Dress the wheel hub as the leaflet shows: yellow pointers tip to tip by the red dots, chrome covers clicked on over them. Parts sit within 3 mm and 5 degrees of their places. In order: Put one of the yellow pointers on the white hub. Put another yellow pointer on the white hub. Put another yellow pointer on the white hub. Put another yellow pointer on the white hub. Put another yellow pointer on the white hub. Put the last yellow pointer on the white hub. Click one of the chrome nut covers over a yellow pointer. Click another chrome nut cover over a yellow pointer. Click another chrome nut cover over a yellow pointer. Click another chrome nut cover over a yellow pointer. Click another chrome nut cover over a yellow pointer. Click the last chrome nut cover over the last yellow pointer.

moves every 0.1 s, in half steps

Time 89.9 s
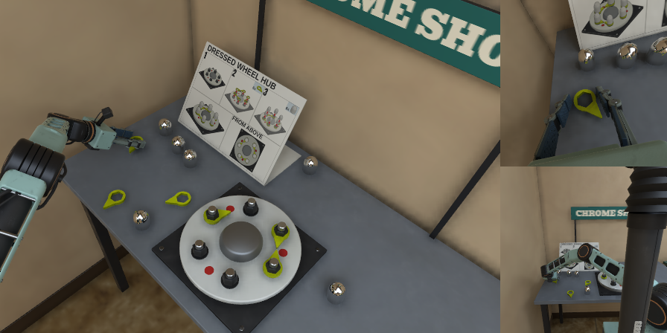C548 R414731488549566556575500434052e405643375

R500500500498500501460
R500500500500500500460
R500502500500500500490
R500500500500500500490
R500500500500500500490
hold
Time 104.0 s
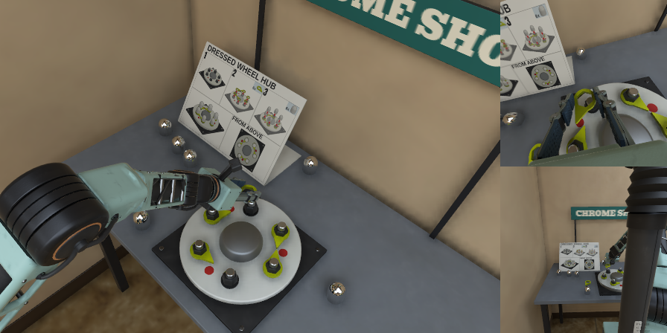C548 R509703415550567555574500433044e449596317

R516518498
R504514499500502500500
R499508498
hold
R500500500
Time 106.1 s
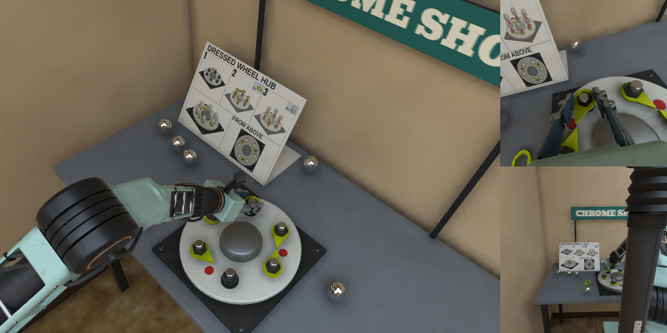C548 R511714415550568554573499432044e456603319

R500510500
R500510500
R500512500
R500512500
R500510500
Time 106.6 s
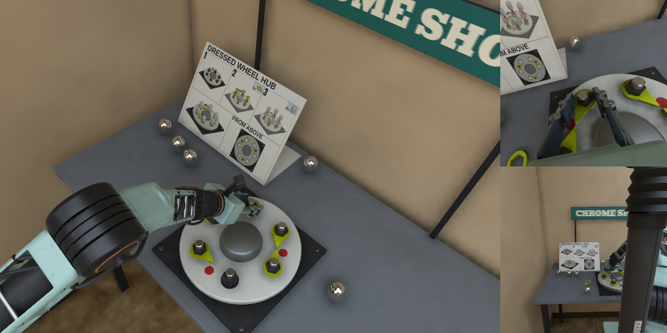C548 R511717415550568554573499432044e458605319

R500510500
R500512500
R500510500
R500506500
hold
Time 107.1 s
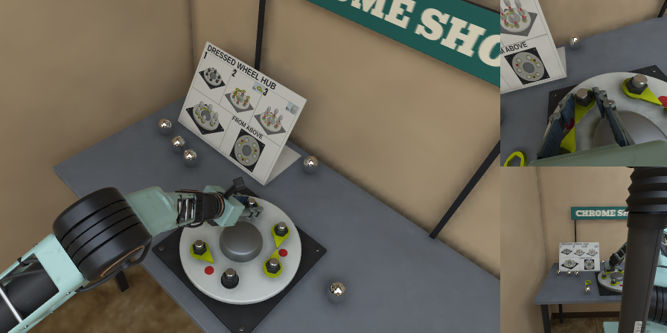C548 R511718415550568554573499432044e459607319

hold
R500500500500500500500
hold
hold
hold
R500502500500500500524
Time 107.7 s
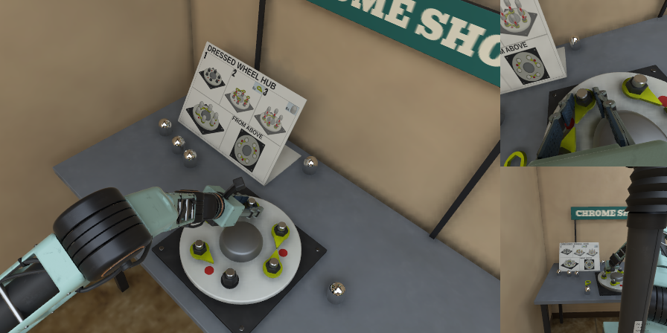C548 R511718415550567554573500432044e459607318

hold
R500504500498500501500
hold
hold
hold
R500494500
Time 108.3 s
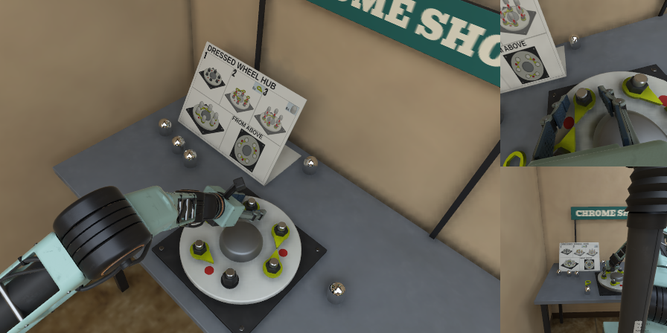C548 R511719415550568553573499432069e459607319

R498478501
R494460502
R481440505
R462432509
R437444513498498501500
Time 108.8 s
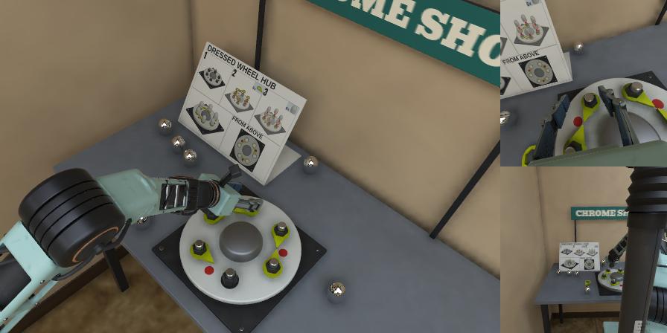C548 R506707416550568554573500432069e450598319

R418470518
R407494521
R403514522498500501500
R405528520498498504500
R407536521
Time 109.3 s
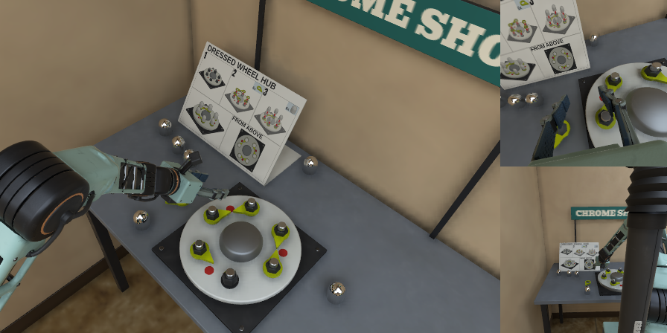C548 R482706421548569553574500433069e441593324

R410540521498498501500
R416542522498498501500
R425544520
R438544518498498501500
R461538515
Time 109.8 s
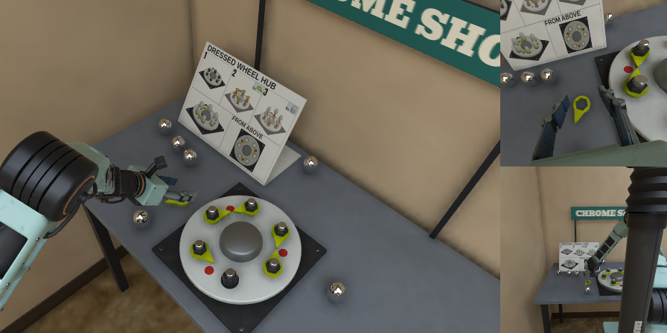C548 R460717426547571553575500434069e440599335

R483528511
R495520506
R500510503
R498504501
hold
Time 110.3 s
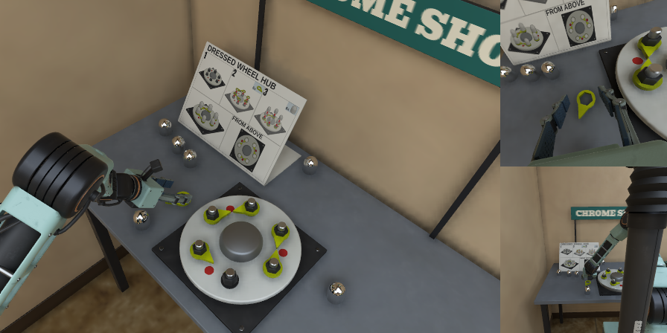C548 R458722427546571553576500434069e441603338

R500500500
hold
R503506500
R506520505
R509532508
R509536511501500502500
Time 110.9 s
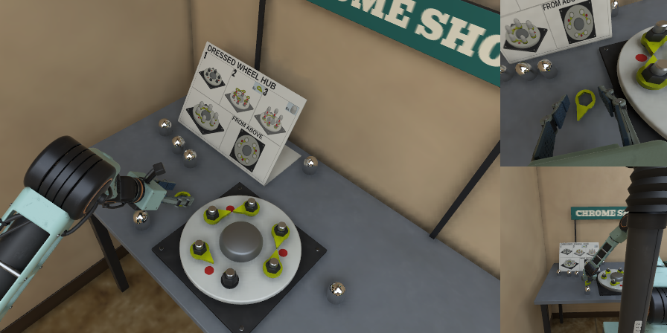C548 R459726428546571553576500434069e443606340

R507530510
R506520505500500500500
R502512503
hold
hold
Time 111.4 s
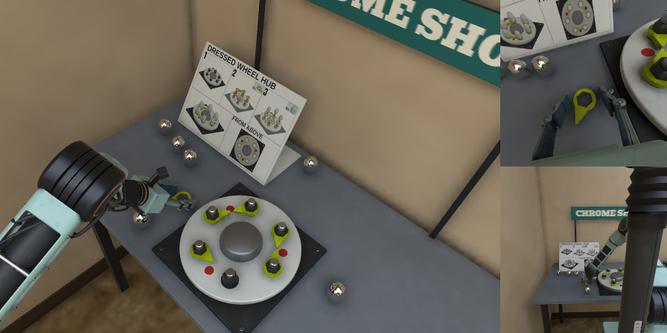C548 R460731430546571553575500434069e445611342

hold
R500500500500500500460
R500500500500500500460
R500500500500500500460
R500500500500500500460
R500500500500500500490
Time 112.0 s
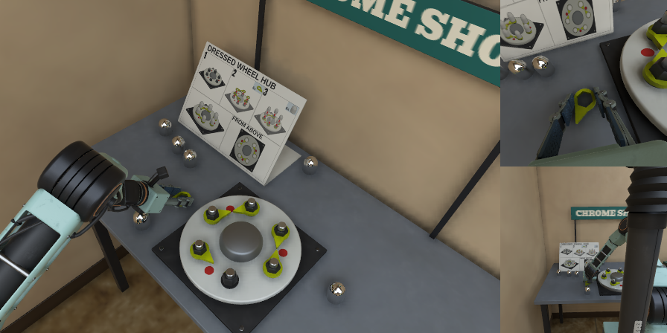C548 R460731430546571553575500434045e445611342

R500500500500500500490
R500500500500500500490
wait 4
R502482499
R502460496500502500500
R508434484500508500500
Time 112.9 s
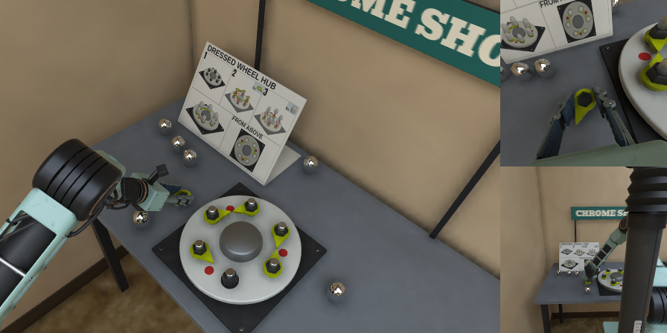C548 R460727430546571553575500434044e444608341

R517420469500516500500
R528420448498524501500
R539430432500532500500
R544446423500536500500
R546460419499538498500
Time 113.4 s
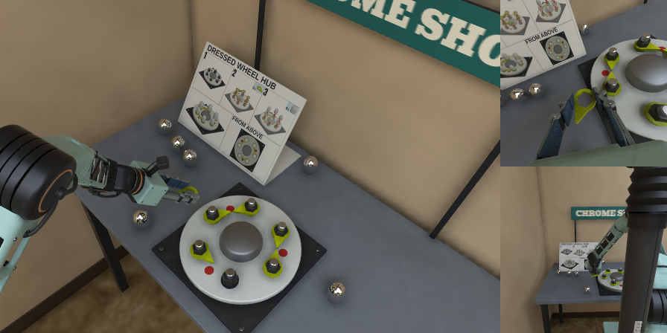C548 R468708415557571542558501418044e435591329

R546474419499538498500
R546482416499540498500
R548484415497540500500
R545486415498540501500
R546488416500540500500
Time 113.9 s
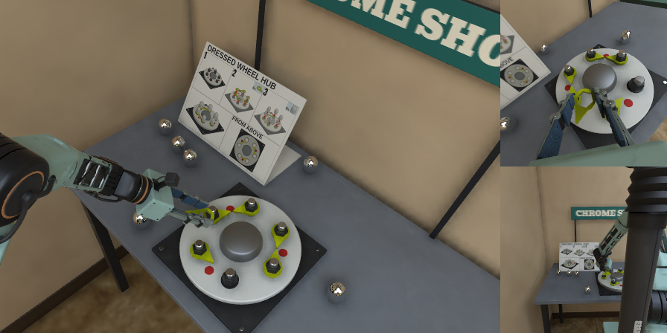C548 R481702393568571519526501403044e431586322

R545488417499538498500
R545490417499538498500
R543492419500538500500
R543500421500538500500
R538510428497534500500
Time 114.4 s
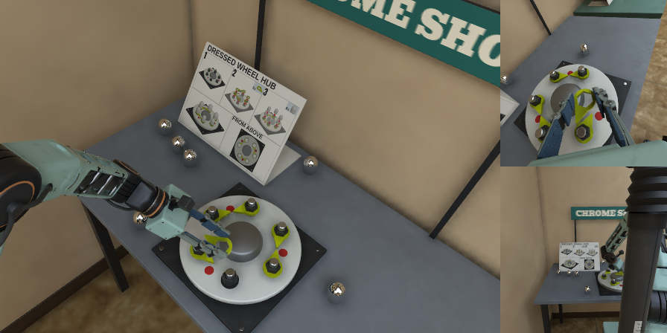C548 R493700371570571494491501400044e432584318

R528522445497524500500
R518528468500514500500
R508522484500508500500
R502514496e515510503
R500508500
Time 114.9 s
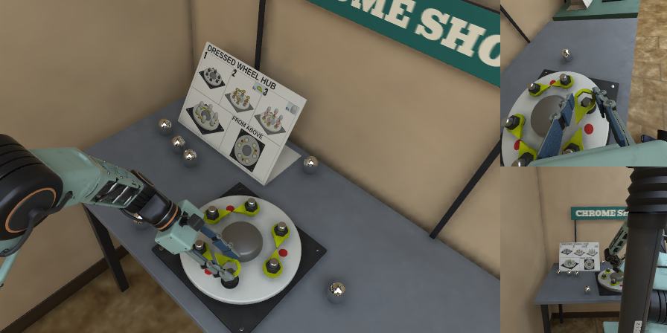C548 R497705362569571484477500403044e437587320

hold
hold
hold
R500502500
R500506500
R500510500
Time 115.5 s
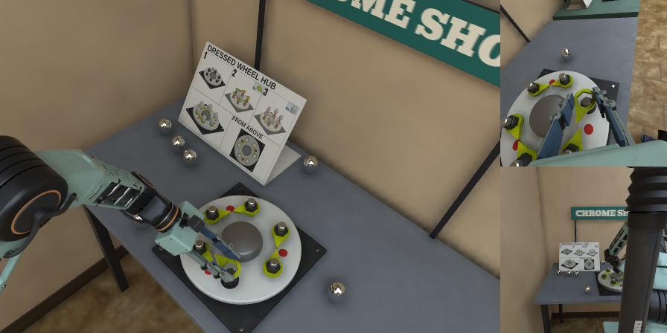C548 R498706362569571484477500403044e437588320

R500510500
R500510500
R500510500
R500510500
R500512500
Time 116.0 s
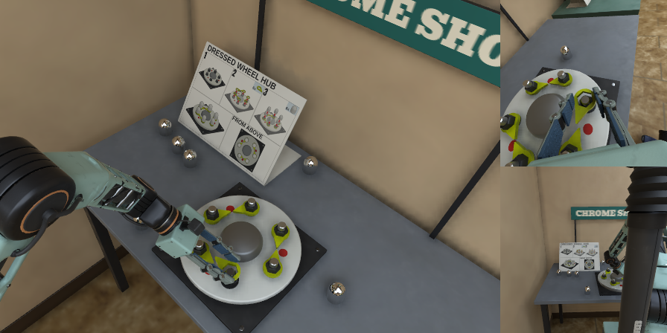C548 R498709362569571484477500403044e439590322

R500512500
R500510500
R500510500
R500510500
R500510500
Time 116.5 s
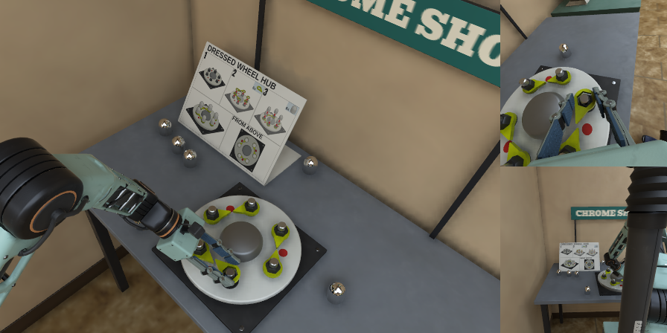C548 R498712362569571484477500403044e440591323

R500510500
R500512500
R500512500
R500510500
R500510500
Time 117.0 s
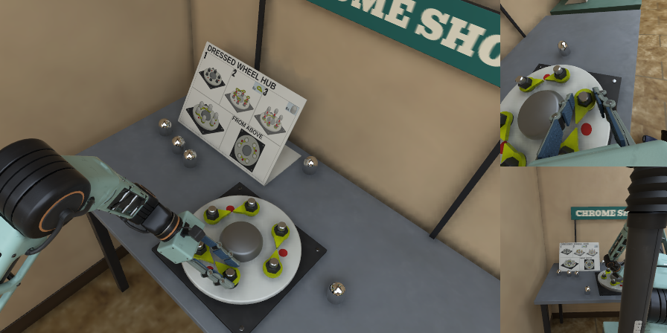C548 R498715362569571484477500403044e441593324

R500510500
R500510500
R500510500
R500510500
R500508500
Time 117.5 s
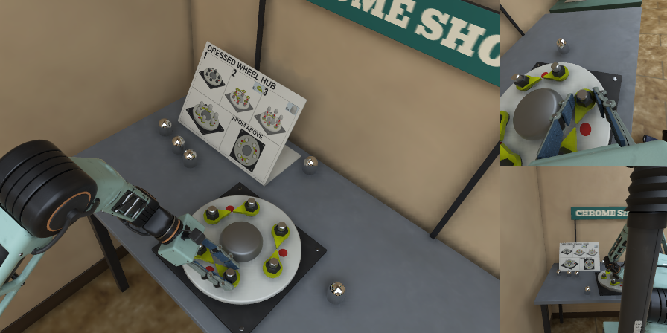C548 R498718362569571484477500403044e443595326

hold
hold
R500502500500500500524
hold
hold
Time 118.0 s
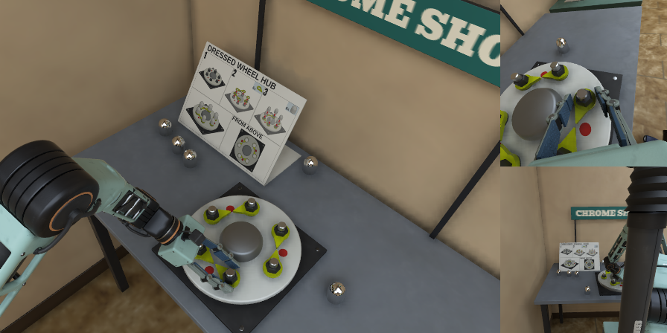C548 R498719362569571484477500403060e443595326

hold
hold
hold
R500496500
R502484499
R506468498500498500500
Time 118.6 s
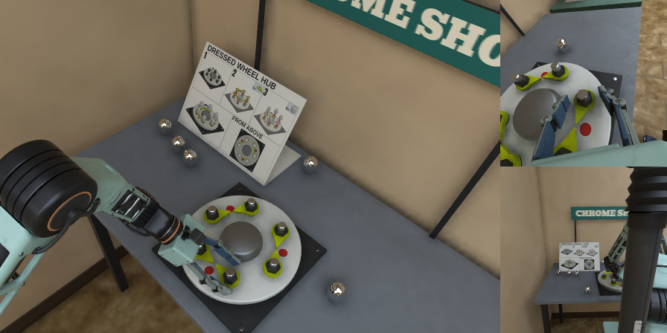C548 R498717362569571484477500403069e442594325

R526450495500490500500
R548442491500484497500
R572450485501478494500
R588464483501470494500
R597480481501466494500
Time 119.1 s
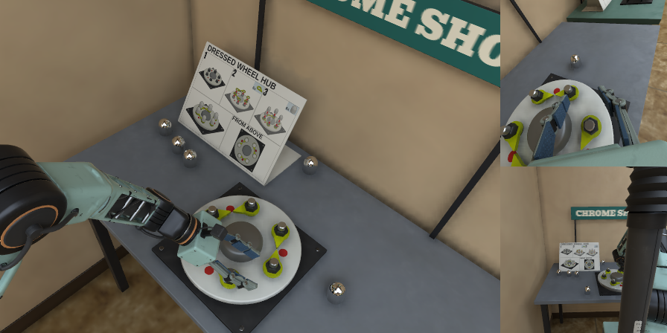C548 R513705360572569496495500400069e439587314

R598490480501466494500e528504451
R599500481501466494500
R599506481501468494500
R599516484501468494500
R594526488501470494500
